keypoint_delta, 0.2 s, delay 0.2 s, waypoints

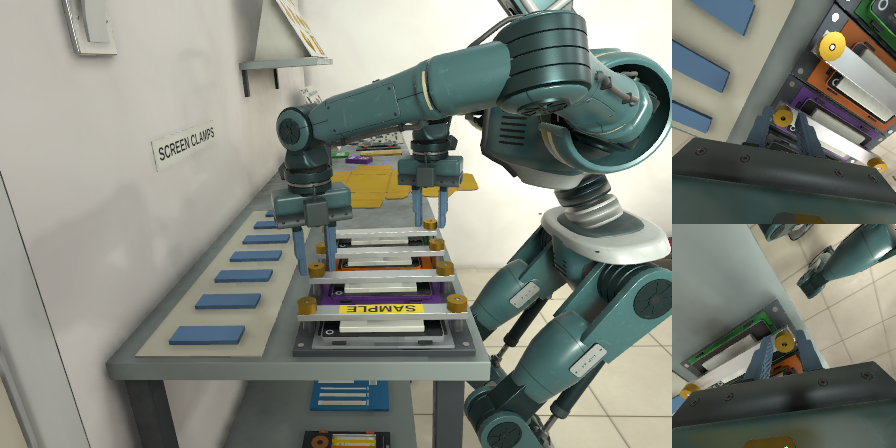R 161 288 796, 1 100 1, 92 0 -40, 33. L -49 286 624, 0 100 1, 97 0 24, 33. Base. Camera 343, -2 34 94, 100 7 0

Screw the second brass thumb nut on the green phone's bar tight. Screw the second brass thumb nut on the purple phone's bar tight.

R500500500520499495480500505 L500500500481500492519499508 B500500500
